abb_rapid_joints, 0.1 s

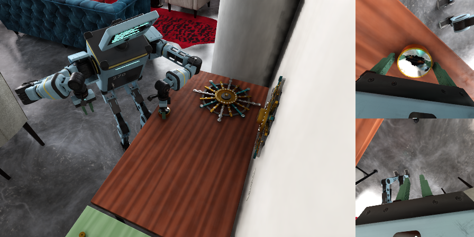R joints 140 78 -82 131 -70 106 -124, 356 -344 198, 1 0 -100, 0 -100 0, 26. L joints 111 28 -85 110 80 -93 -43, 457 82 24, 2 0 -100, -82 57 -1, 100. Torso joints 343. Base. Camera 1370 -453 1120, -55 39 -74, 58 82 0
T_ROB_R: MoveAbsJ [139.6,77.7,-82.3,130.7,-70.3,106.3,-123.9], vmax, fine, tool0;
T_ROB_R: g_MoveTo 25.9;
T_ROB_L: MoveAbsJ [110.9,27.9,-85.2,109.9,80.2,-93.0,-43.4], vmax, fine, tool0;
T_ROB_L: g_MoveTo 99.8;
Set_torso [343.0];
Set_base [0.0,0.0,0.0];

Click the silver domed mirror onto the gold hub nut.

T_ROB_L: MoveAbsJ [110.8,28.0,-85.1,110.0,80.2,-92.8,-43.4], vmax, fine, tool0;
